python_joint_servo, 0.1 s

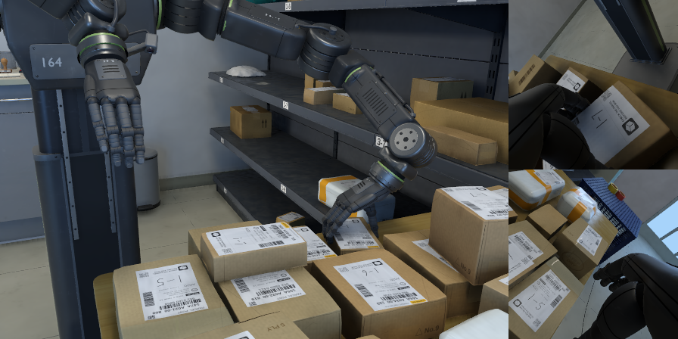R joints 121 14 -123 122 65 -65 116, 448 -2 260, 0 0 -100, 100 0 0, 81, tips 13 -10 103, 18 89 104, 3 90 105, -11 90 102, -24 88 86. L joints 57 61 -87 61 122 -78 -126, 421 409 37, 0 0 -100, 40 91 0, 78, tips 13 6 104, 18 -85 105, 3 -83 105, -11 -84 102, -24 -89 85. Torso joints 746. Camera 1064 -120 422, -85 43 -30, 45 89 1
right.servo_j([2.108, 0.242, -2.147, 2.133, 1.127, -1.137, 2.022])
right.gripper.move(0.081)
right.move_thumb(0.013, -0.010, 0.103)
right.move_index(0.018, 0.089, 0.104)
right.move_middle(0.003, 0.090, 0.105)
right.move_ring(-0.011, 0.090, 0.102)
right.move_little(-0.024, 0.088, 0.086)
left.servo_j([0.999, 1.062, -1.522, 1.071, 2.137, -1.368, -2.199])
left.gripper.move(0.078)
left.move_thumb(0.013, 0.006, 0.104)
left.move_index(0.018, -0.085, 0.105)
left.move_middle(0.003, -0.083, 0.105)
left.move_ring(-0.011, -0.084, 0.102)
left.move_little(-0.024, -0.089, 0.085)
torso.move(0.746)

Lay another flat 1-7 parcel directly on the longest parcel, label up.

right.servo_j([2.108, 0.241, -2.147, 2.131, 1.128, -1.137, 2.021])
left.servo_j([1.005, 1.069, -1.521, 1.082, 2.135, -1.371, -2.191])
left.gripper.move(0.063)
left.move_thumb(0.013, -0.015, 0.107)
left.move_index(0.018, -0.075, 0.107)
left.move_middle(0.003, -0.071, 0.105)
left.move_ring(-0.011, -0.082, 0.103)
